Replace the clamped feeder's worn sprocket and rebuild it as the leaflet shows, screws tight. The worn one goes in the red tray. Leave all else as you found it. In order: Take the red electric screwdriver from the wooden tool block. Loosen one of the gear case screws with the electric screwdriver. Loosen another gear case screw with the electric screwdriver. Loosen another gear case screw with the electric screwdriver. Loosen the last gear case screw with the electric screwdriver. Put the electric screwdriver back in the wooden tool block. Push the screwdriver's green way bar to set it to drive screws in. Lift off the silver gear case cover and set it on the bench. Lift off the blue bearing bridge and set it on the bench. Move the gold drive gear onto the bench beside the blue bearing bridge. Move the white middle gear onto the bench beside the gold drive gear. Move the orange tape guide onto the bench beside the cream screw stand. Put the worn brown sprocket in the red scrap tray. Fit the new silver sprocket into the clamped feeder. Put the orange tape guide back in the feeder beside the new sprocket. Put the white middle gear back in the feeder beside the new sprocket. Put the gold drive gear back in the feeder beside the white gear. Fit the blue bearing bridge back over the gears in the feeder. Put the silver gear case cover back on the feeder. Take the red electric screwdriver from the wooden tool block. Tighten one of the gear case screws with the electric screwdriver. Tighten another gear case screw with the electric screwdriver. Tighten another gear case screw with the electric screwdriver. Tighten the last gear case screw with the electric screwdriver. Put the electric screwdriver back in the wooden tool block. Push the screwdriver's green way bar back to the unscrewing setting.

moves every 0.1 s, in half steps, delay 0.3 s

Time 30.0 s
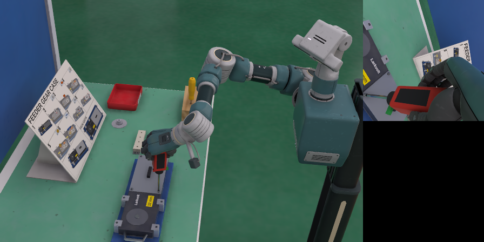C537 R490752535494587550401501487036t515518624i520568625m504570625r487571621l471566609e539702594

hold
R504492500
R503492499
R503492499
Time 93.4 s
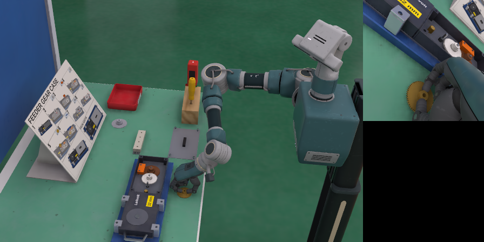C537 R513810551500600500401499512005t518532606i519559607m507545563r490543556l479541551e540737627

Rt499494500i498508500m500498507r500498506l500498505
Ri498505500m500499507r500499503l500499503
R503502499t499500500i499502500m500500506r500498507l500500506
R503500499t500502500i500498500r500499504l501500504
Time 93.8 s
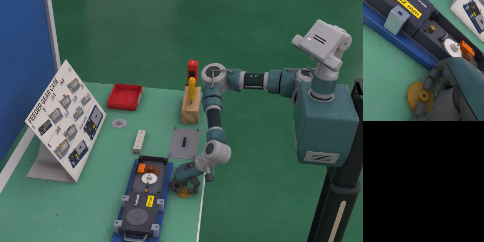C537 R513810550500600500401500512014t518526606i518566607m507544567r490543558l479540553e540737627

R503498499t500506499i501494499m500501499r500500501l501500501
Rt500508498i501492498m500500497r500500497l501500497
Rt501507498i501493498m500500497r500500497
Rt500497501i499503502m500500502r500500502l500500502
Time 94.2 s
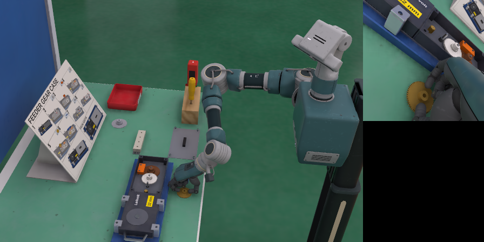C537 R513810550500600500401500512014t517526606i517568607m507543574r490540565l479539559e540737627

Rm500500502r500500502l500500502
R501496498i499506502m500500502r500500502
R503484499t500498501i500502500m500500502r500500502l500500501
R503472497
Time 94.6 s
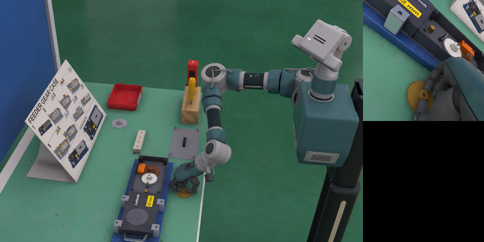C537 R513809551500600501401500512008t517530605i518563607m507543572r490540564l479539558e540737627

R502466496
R501464498
R501462498
R501464498
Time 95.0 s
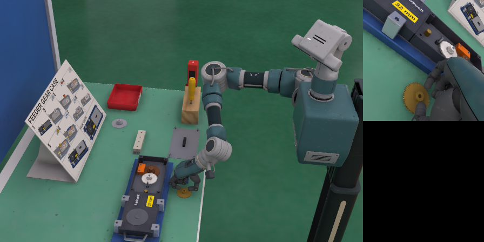C537 R513805550500600500401500512013t517527607i517567608m507543574r490540566l479539559e540735627

R496464498
R490468502
R471472507
R451480513
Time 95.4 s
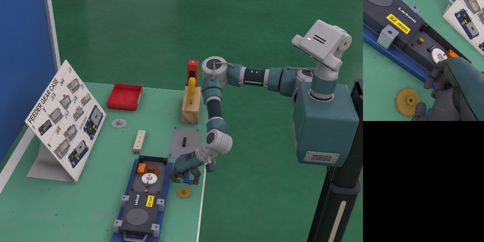C537 R512797550500600500401500512013t517527607i518567607m507543574r490540566l478539559e540730628

R426490520
R407496527
R405500528
R415502524
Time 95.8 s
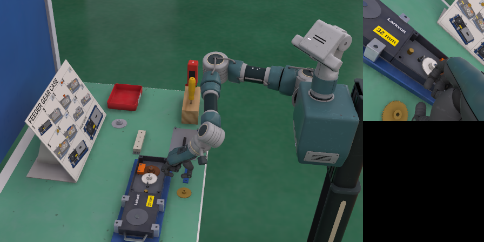C537 R504792553500600501401500512013t517527607i518567607m507543574r490540566l478539559e540727630

R439514515
R465524506
R484526502
R496522500
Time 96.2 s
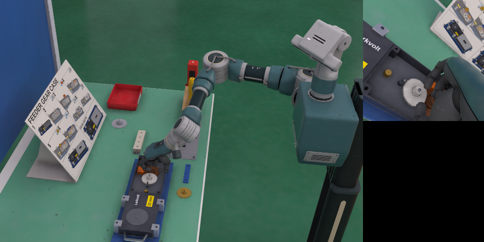C537 R484793559500600501401500512013t517527607i518567607m507543574r490540566l478539559e541726631

hold
R503502499
hold
hold
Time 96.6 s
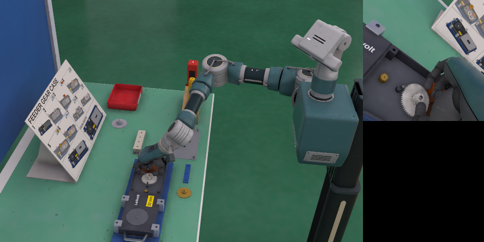C537 R481798560500600501401500511013t517527607i518567607m507543574r490540566l478539559e541729630

R501506498
R500514500
R502516501
R503512499
R503506499497500501500
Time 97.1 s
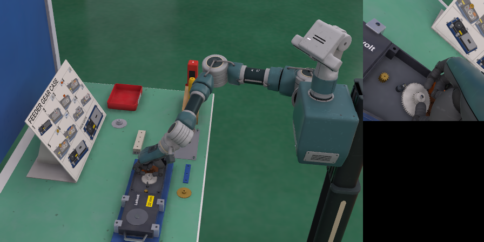C537 R481799560500600501401500512013t517527607i518567607m507543574r490540566l478539559e541729630

R502502496
R502500496500500500500
Rt500503500i500497500
R503498499t500505500i500495500
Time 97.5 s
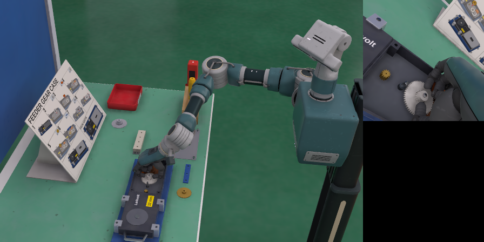C537 R481802560500600499401500512013t517527607i518567607m507543574r490540566l478539559e541731630

hold
Ri500495500
Rt500502500i500495500
Rt500497500i501495500
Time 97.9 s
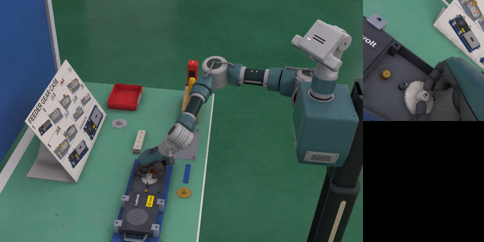C537 R481802560500600500401500512008t517530607i518563608m507543574r490540566l478539559e541731630

Rt500499499i500499499
Rt501503498i501497498m500500498r500500498l500500499
Rt501507497i501495497m500500497r500500497l501500497
Rt501507497i501494497m500500497
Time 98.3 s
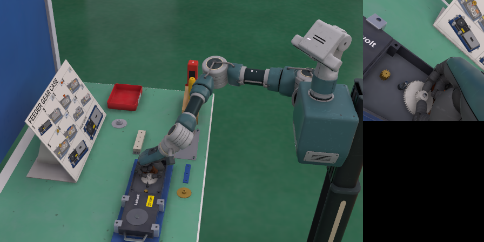C537 R481801560500600500401500512006t517530607i518559608m507543574r490540566l478539559e541731630

Rt500507497i501491496m500500497r500500497l501501497
Rt500507497m500500497r500500497l501501498
R501500498m500500497l500500498
Rm500500497r500500497l500500498
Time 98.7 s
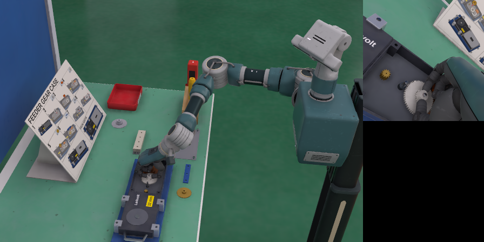C537 R481801560500600500401500512005t518531607i518560608m507544571r490540563l479539557e541731630

hold
Rt501508496m500500497r500501497l500501498
R501494498
R501486498m500500497r500501498l500501498
R503480497
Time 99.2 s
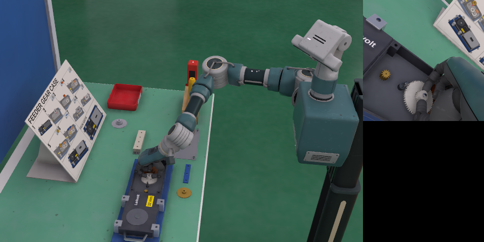C537 R481801560500600500401500512005t517531607i518560608m507544567r490540559l479540554e541731630

R503480497
R501482498i502491495m500501499r499501499l500501499
R501482498
R507478494
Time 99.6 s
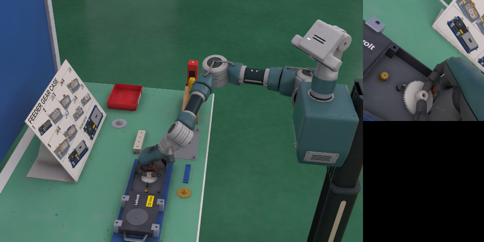C537 R481799560500600500401500512005t517532607i518560608m507544564r490541557l478541552e541730631

R514476489
R529482473
R547490457
R565496441
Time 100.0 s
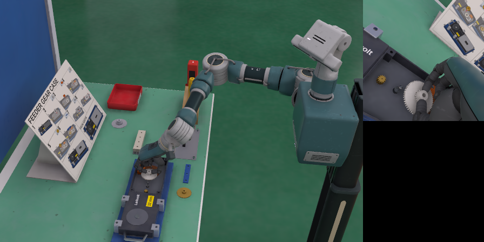C537 R481795560500600500401500512006t518532607i518560608m507545563r490542556l478542551e541728631

R575498432
R579500430
R578502431
R568508440
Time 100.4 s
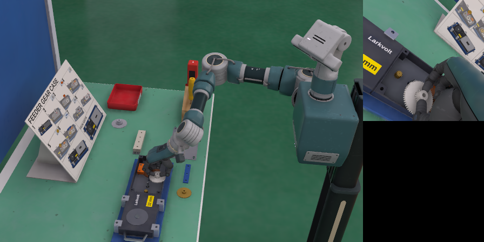C537 R490792552500600500401500512006t518532607i518560608m507545563r490542556l478542551e539726627

R554514452
R534530471
R516542488
R504548495
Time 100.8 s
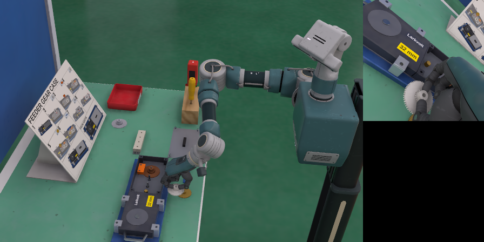C537 R506793538499600500401499512006t518532607i518560608m507545563r490542556l478542551e537728616

R501546498
R503538499
R503526499
R503518499e503518503
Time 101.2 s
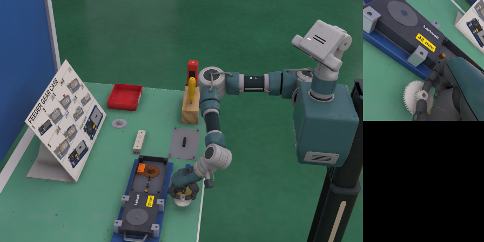C537 R511801534500600500401500512006t518532607i518560608m507545563r490542556l478542551e536733612

R501512498t500506497i501493496r500501500
R500506500t500502499i500497499
Rt500499500i500501500r500499500
R503502499t500498500i500502500r500499500
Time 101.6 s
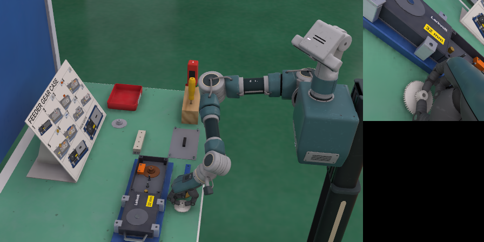C537 R511808534500600500401500512006t518532607i518560608m507545563r490542556l478542551e537737611

Rt500497500i500503500
Rt500497500i500503500
Rt500496500i500505500m500499503r500499502l500499501
Rt500498500i499504500m500500506r500498503l501497503
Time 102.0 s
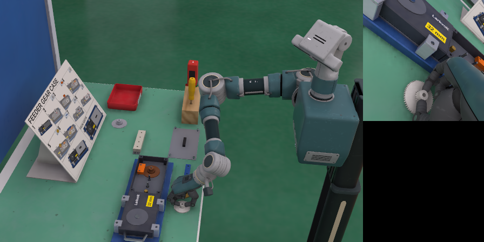C537 R511809534500600500401500512007t517531607i518561608m507545563r490542556l478542551e537738611

Rm500498507r500499506l500499504
Rm500500506l500499503
Ri500500499m499500505r500500503l501499506
Rr500500502
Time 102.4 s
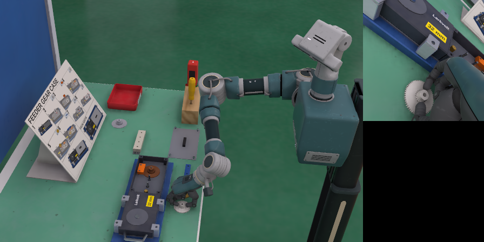C537 R511809534500600500401500512013t517527607i518566608m507544566r490540558l478541552e537738611

Rm500500502r500500502
Rr500500502
Rm500500501r500500502
R503496499
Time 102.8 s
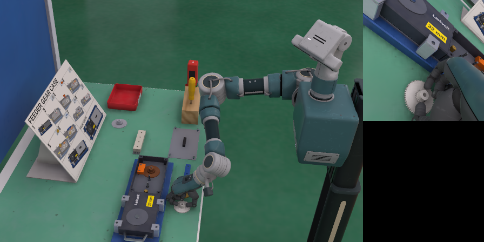C537 R511809533500600500401500512013t517527607i517567608m506543573r490540563l479539558e537738611

R503484499
R500472500r500500501
R500466500
R503464499
R503464499
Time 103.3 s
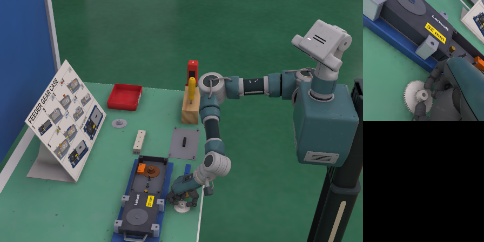C537 R511807533500600500401500512013t517527607i517567607m506543574r490540565l479539559e537737611

R500464500t500498499i500503500
R497466503t499492500i499508500
R492468508500504500500t498491501i498512501
R487476514499516502500t498491501
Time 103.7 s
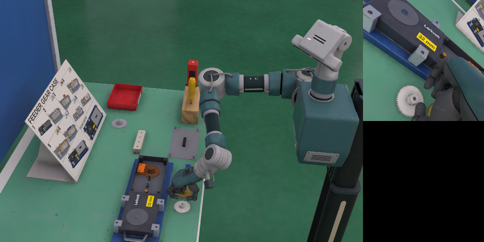C537 R511800534500600500401500512013t517527607i517567607m506543574r490540566l479539559e536732612

R483484519496530505500
R479492523496536505500i500501500
R475496526496536505500t500499500
R473498527496536505500
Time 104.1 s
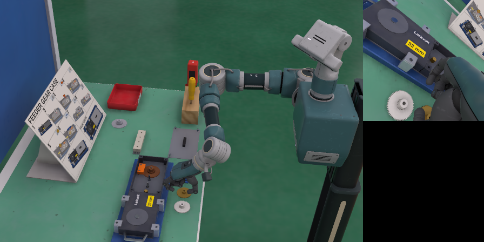C537 R509793536499600499401499517028t516518607i516578608m506543574r490540566l479539559e536729613

R472500529497536507500
R472500529497536507500
R473500527496538505500
R473500527496538505500
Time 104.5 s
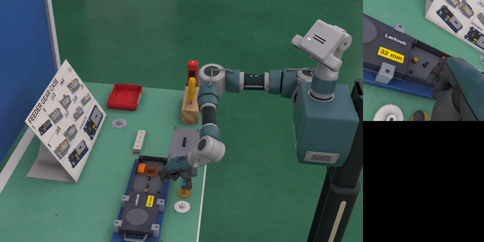C537 R503792541495600496410497543031t516515607i516579608m506543574r490540566l479539559e536730614

R473500527498536505500
R473500527498536505500
R473500527495536507500
R472498529495536507500e498492490
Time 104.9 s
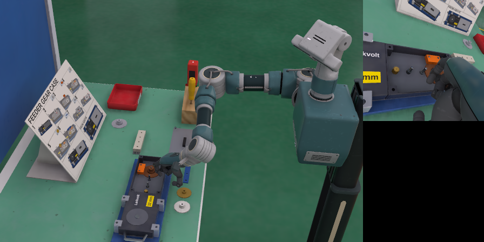C537 R496792548490599495426495567031t516515607i516579608m506543574r490540566l479539559e537732613

R472498529496536505500
R473498527496536505500
R475500528498536505500
R473500527497536507500
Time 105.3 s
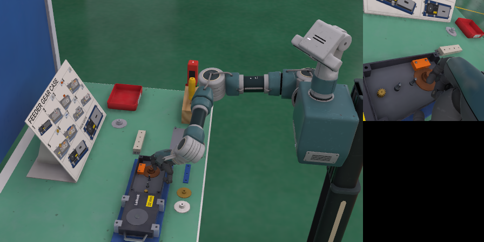C537 R490792555484599496447495584031t516515607i516579608m506543574r490540566l479539559e536732612

R473500527495536507500e497490486
R473498527496536505500e498488484
R473496527496536505500e496498479
R476504525496536505500
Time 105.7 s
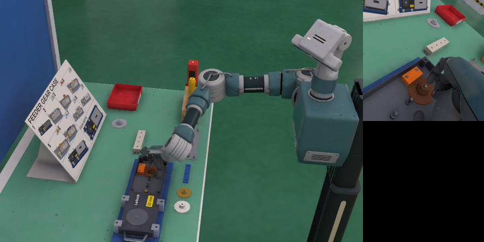C537 R483792561480598498472496596031t516515607i516579608m506543574r490540566l479539559e536733610

R478510521498534505500
R484518517498524505500
R491526511498512504500
R495526507
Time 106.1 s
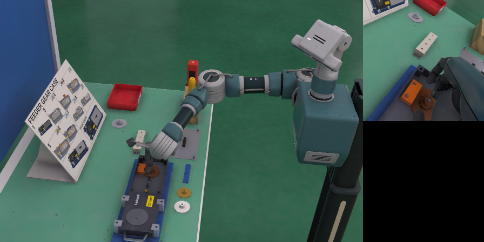C537 R477793567476597501500499600031t516515607i516579608m506543574r490540566l479539559e536732607

R499520502
R502512501500500500500
hold
hold
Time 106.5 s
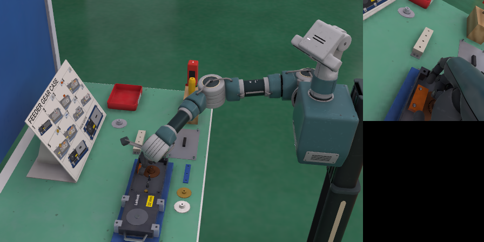C537 R474798570474597503511500599031t516515607i516579608m506543574r490540566l479539559e536735604

hold
R502504496
R502510496
R502514496
R501512498
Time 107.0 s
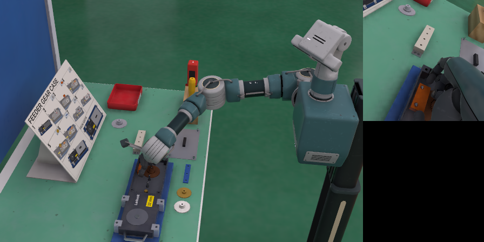C537 R474799571474597503511500599031t516515607i516579608m506543574r490540566l479539559e536736604

R503506499
hold
Rt500502499i500497499
Rt501505499i501495499
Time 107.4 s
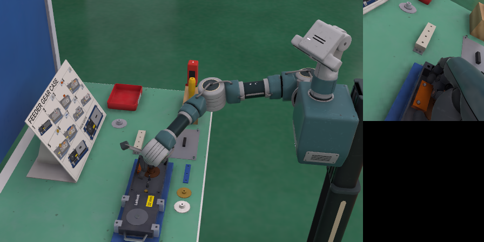C537 R473802570474597503512500599031t516515607i516579608m506543574r490540566l479539559e536738603

hold
Rt501505500i500501500
R503502497502500501500t500501499i500498499
Rt500504499i500495498m500500498r500501499l500501499
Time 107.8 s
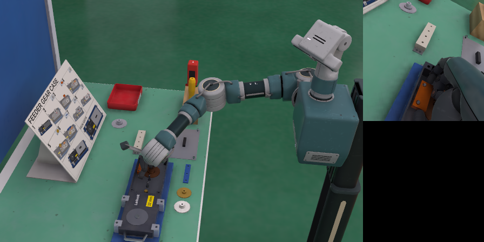C537 R473802570474597503511500599028t516517607i516577608m506543574r490540565l479539559e536738603

Rt500506498i501490497m500500497r500500497l500500497
Rt500507499m500500497r500500497l501500497
Rm500500497r500500497l501500497
Rt500507499m500500497r500500497l501501498
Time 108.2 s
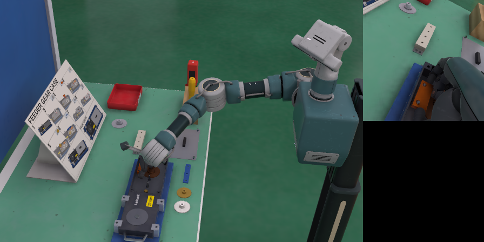C537 R473802570474597503512500599026t516519606i516576607m506543574r490540565l479539559e536738603

Rm500500497l500500498
Rm500500497r500500497l500500498
hold
Rm500500497r500501497l500501498
